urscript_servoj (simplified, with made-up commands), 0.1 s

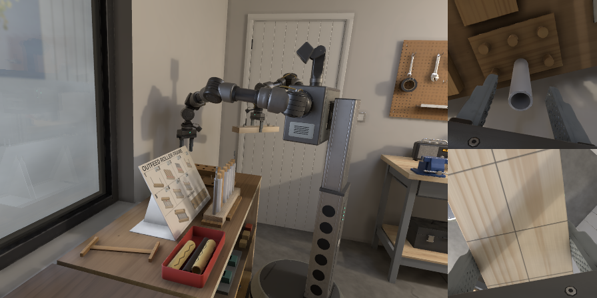R joints 118 38 -122 111 -70 16 -86, 500 -298 290, 0 0 -100, 91 -42 0, 85. L joints 99 16 -125 54 -68 25 121, 665 271 200, -1 0 -100, 17 98 0, 56. Torso joints 823. Camera -304 1420 545, 52 -83 -21, -84 -54 6
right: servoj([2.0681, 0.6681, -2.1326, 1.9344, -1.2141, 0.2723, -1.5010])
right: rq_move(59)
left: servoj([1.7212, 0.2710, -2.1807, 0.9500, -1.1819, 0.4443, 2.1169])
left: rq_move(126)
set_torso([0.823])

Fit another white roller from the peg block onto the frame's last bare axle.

right: servoj([2.0761, 0.6690, -2.1295, 1.9395, -1.2187, 0.2783, -1.4974])
right: rq_move(82)
left: servoj([1.6693, 0.1662, -2.2449, 0.6963, -1.1920, 0.5526, 2.1095])
set_torso([0.822])
